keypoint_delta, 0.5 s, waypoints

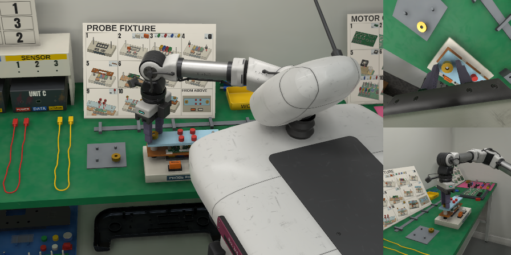R -73 1093 1442, 0 100 0, 53 0 85, 41. Camera 1205, 2 60 80, 100 -3 0

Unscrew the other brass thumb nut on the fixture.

R500500500503500505498500497
